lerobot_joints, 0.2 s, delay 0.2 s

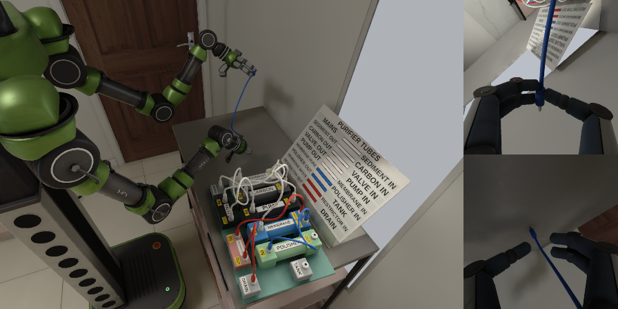R joints -24 18 93 -13 -69 -91, 642 78 935, 31 65 -70, -70 65 29, 27, tips 0 -23 130, 12 21 131, -12 21 131. L joints 7 41 100 28 -95 -83, 732 122 1253, 42 -88 -23, 57 45 -69, 5, tips 0 11 126, 12 -10 130, -12 -12 130. Torso joints 627. Base. Camera 249 -732 1757, 29 65 -70, 91 -40 1
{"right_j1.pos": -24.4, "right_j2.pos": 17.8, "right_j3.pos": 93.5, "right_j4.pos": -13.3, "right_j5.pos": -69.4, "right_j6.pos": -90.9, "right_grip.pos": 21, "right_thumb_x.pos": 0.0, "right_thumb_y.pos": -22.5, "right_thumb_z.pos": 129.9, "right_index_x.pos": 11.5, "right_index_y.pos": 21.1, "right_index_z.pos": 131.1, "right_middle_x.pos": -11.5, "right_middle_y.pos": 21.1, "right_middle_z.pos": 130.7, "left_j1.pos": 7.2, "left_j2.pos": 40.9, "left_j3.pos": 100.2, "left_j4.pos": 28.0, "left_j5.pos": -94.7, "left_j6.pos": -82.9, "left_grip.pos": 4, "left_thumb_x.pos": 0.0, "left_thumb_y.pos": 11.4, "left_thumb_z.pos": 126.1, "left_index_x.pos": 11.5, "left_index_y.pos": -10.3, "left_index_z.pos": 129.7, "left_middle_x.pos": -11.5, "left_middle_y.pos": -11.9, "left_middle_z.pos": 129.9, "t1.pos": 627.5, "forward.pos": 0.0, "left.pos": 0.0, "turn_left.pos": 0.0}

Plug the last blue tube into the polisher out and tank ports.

{"right_j1.pos": -26.6, "right_j2.pos": 19.8, "right_j3.pos": 77.2, "right_j4.pos": -18.3, "right_j5.pos": -44.5, "right_j6.pos": -77.8, "right_grip.pos": 21, "right_thumb_x.pos": 0.0, "right_thumb_y.pos": -22.6, "right_thumb_z.pos": 129.8, "right_index_x.pos": 11.5, "right_index_y.pos": 21.2, "right_index_z.pos": 131.0, "right_middle_x.pos": -11.5, "right_middle_y.pos": 21.3, "right_middle_z.pos": 130.7, "left_j1.pos": 7.2, "left_j2.pos": 41.0, "left_j3.pos": 100.1, "left_j4.pos": 28.0, "left_j5.pos": -94.7, "left_j6.pos": -82.9, "left_grip.pos": 0, "left_thumb_x.pos": 0.0, "left_thumb_y.pos": -3.8, "left_thumb_z.pos": 115.5, "left_index_x.pos": 11.5, "left_index_y.pos": 3.4, "left_index_z.pos": 121.5, "left_middle_x.pos": -11.5, "left_middle_y.pos": 2.6, "left_middle_z.pos": 121.5, "t1.pos": 627.6, "forward.pos": 0.0, "left.pos": 0.0, "turn_left.pos": 0.0}
